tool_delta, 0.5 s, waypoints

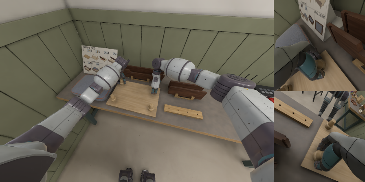R 175 653 576, 9 96 28, -33 29 -90, 46, tips 22 26 153, 33 92 154, 9 92 155. L -154 657 672, 28 95 -12, 88 -30 -37, 46, tips 21 -25 153, 33 -91 154, 9 -92 154. Base. Head 5 50. Camera 1526, 0 77 64, 100 0 0

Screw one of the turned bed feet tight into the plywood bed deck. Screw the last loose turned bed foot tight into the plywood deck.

R501499499499478421478t503532491i499482496m499482495 L499502500502524422478t504465489i499518496m500517494 B500500500 E500500
